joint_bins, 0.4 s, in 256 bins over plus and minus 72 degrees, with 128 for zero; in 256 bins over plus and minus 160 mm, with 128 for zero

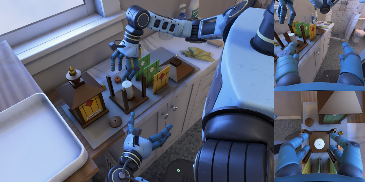R joints 38 40 -34 119 67 -93 79, 457 -113 191, 20 40 -89, 90 -44 0, 55, tips 19 -35 131, 19 35 131, -19 36 131, -19 -36 131. L joints -27 4 5 131 -97 95 -166, 274 55 151, -1 -97 -24, -100 1 0, 112, tips 19 66 131, 19 -66 131, -19 -66 131, -19 66 131. Torso joints 792. Base. Camera 152 367 700, 30 -59 -74, -92 -40 -6

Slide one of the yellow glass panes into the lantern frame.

128 128 128 128 128 128 128 126 128 128 128 128 128 128 128 128 128 128 128 128 128 128 128 128 128 128 128 255 128 128 128 128 128 128 128 128 128 128 128 128 128 128 128 128
